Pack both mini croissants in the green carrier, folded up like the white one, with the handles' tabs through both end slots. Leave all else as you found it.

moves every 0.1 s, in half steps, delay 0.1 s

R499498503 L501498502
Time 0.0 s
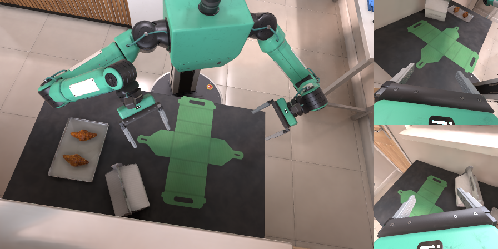C568 R491671305542565437415504447110e396692354 L594700331428564473463497593110e675726402

R499496503 L501496502
R501488502e502490499 L499488503e499490498
R501476502e502478499 L499476503e500478500
R499466503e502468499 L501466502e498468501
R499458503e503462498 L501458502e499460498
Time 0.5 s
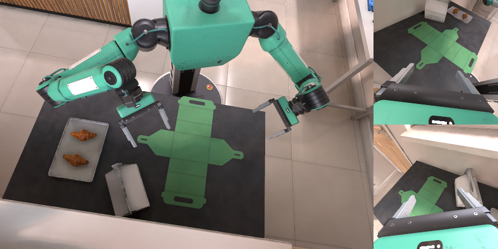C568 R490668305542565437415504447110e396690354 L594696331428564473463497593110e676723401

R501450502e505458492 L499450503e500454496
R501448502e506456491 L499448503e500454493
R500452504e504460495 L501454502e500458496
R500456504e502462499 L501458502e499460498
R501458502e502460499 L499458503e497460499
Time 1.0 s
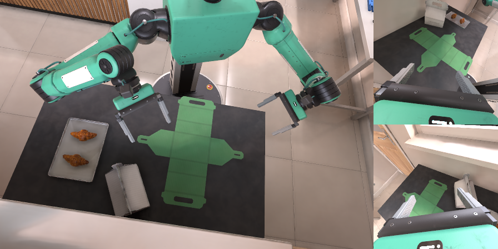C568 R490655305542565437415504447110e396678353 L595683331428565473463497593110e676711401

R501458502e500460500 L499458503e497460499
R499456503e500460500 L501456502e499458498
R499456503e502460499 L501456502e499458498
R499456503e502458499 L499456503e499458498
R501456502e502460499 L499456503e499458498
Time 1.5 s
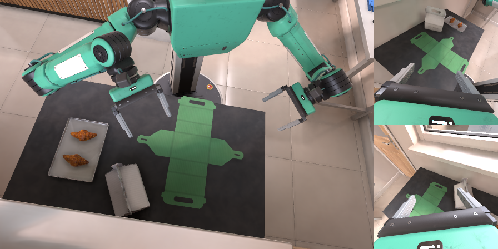C568 R490643305542565437415504447110e396667353 L595671331428564473463497593110e676700401

R501456502e502460499 L501456502e499458498
R499456503e502460499 L501458502e500458500
R499456503e502460499 L499458503e499460498
R499458503e502460499 L499458503e499460498
R501460502e500462500 L501458502e499460498
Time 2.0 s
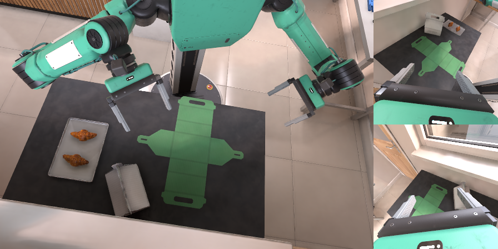C568 R490631305542565437415504447110e396655353 L594660331428564473463497593110e676688401

R502458503e502462499 L501458502e499460498
R500458504e502460499 L499458503e499460498
R499462503e500464500 L499462503e498462501
R499470503e497466507 L499470503e499466506
R501480502e496476505 L501480502e499478506
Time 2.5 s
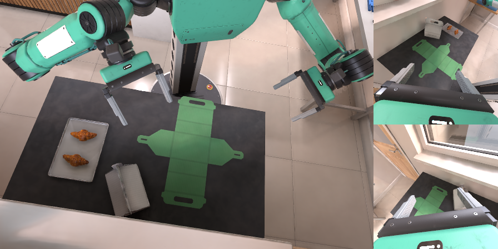C568 R490621305542565437415504447110e396644354 L594649331428564473463497593110e676677401

R499490503
hold
hold
hold
hold
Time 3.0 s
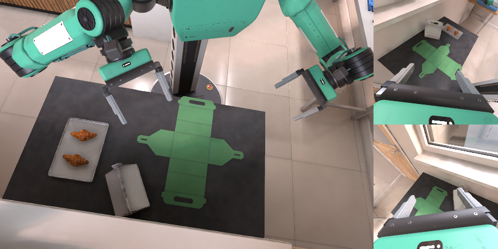C568 R490620305542565437415504447110e395641355 L595648331428564473463497593110e675674402

B499501500
B495509499
B489522498
R508494509 B484533498
B482535498
B484529498
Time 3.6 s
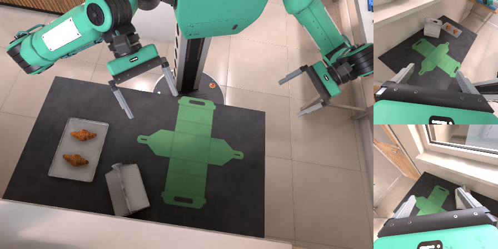C568 R496620311542565437415504448110e403641361 L600648336428565474463497593110e683674407

B491516499
hold
hold
hold
hold
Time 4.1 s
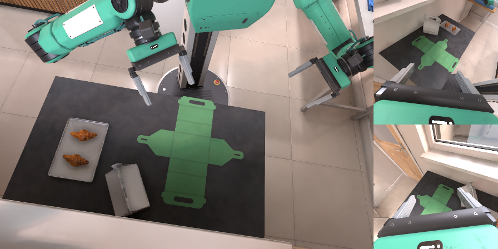C568 R503620317542565437415504448110e409641368 L607648342428565474464497593110e689674412

hold
hold
hold
hold
hold
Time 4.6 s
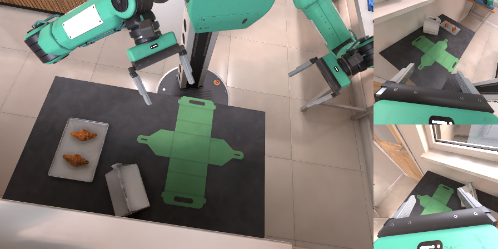C568 R504619317542565437415504448110e409641367 L608648342428564474464497593110e689674412

R481512503501494502500
R461528506500490504500
R455530508500490504500
R462526508502492503500e451454586
R467524504501492502500e454416599
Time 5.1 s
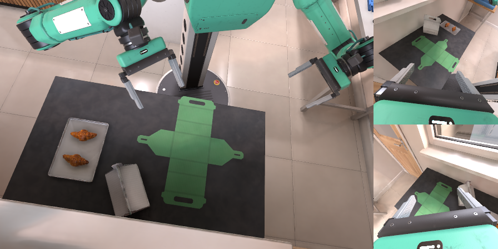C568 R497625318544567440418503443110e401638381 L608648342428564474464497593110e689674412

R470522505499492503500e455366615
R467524507500492504500e478336617
R448534507500490504500e497356614
R431548507502488506500e503406598
R418554505500486504500e505454575
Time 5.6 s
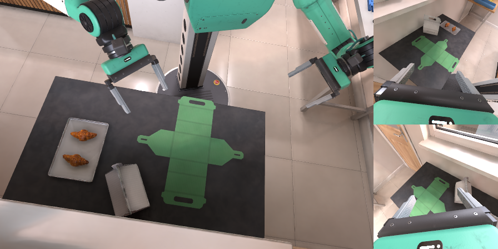C568 R487633319546570445423501436110e392603411 L608648342428564474464497593110e689674412

R416560506503484505500
R413564509503484508500
R416564509503482508500
R416564509504482509500
R416562509504482509500
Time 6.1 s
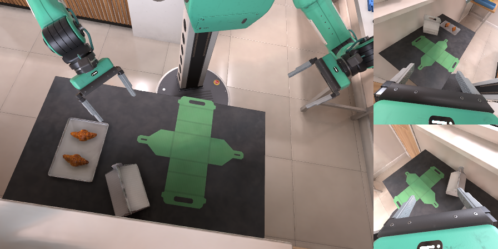C568 R464650320551573454434499425110e393597428 L608648342428564474464497593110e689674412

R417562511504482509500
R418564510503482508460
R417564508503482508500
R417562508504482509500
R418562510504484509500
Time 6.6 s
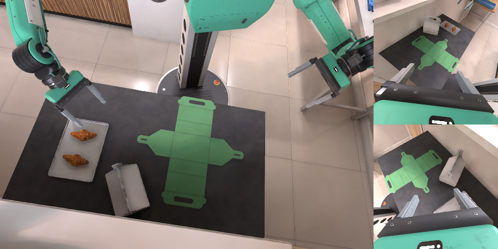C568 R441668322553578466448498415082e392601429 L608648342428564474464497593110e689674412

R417562511503484508500
R417562511503482508500
R418562510504482509500
R420564509504484509500
R422568508504484509500
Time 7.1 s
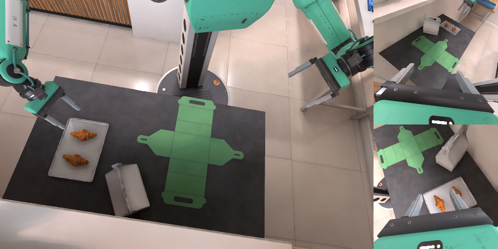C568 R418686324552582477463498407070e391606424 L608648342428564474464497593110e689674412

R438578507503482508500
R458590505503482508500
R483590504504484509500
R504584502504484509500
R516568502503484508500
